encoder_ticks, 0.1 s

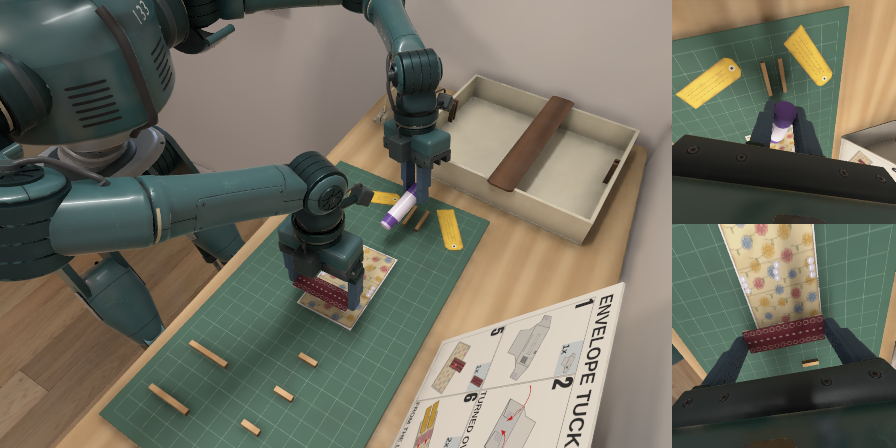R joints 101 14 -113 85 -78 71 -23, 490 -30 66, 4 0 -100, 100 1 4, 95. L joints 89 47 -91 96 -95 76 -63, 527 205 92, 19 -12 -97, 90 -37 22, 23. Torso joints 336. Base. Camera 727 -378 665, -36 57 -74, 85 53 0
3203,2205,765,3013,1156,2851,1781,95,3058,2585,1010,3140,969,2908,1326,23,336,0,0,2048

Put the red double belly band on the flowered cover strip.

3175,2128,777,2933,1161,2852,1779,89,2997,2626,1051,3032,1115,2885,1287,0,336,0,0,2048
